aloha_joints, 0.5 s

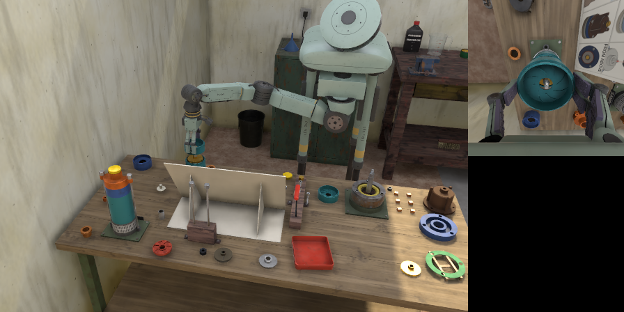R joints 99 102 -84 57 -83 101 -129, 448 -610 208, 0 -1 -100, 100 -3 0, 91. Torso joints 619. Base. Camera 1956 -101 1142, -83 -18 -53, -21 98 0
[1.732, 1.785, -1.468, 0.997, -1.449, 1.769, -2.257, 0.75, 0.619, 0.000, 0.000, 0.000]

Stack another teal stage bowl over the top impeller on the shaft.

[1.759, 1.723, -1.496, 1.062, -1.476, 1.705, -2.231, 0.73, 0.619, 0.000, 0.000, 0.000]
